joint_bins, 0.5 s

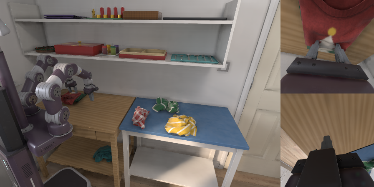R joints -23 -7 61 67 0 51 -77, 442 -30 937, 13 6 -99, 98 17 14, 0. L joints 20 42 -1 93 -2 34 6, 532 361 873, 19 8 -98, -41 91 0, 52. Torso joints 619. Base. Camera -325 -1002 1537, 77 49 -42, 54 -84 1

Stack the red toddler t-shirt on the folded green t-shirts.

128 128 128 128 128 128 128 0 128 131 130 127 128 123 129 142 128 128 128 128
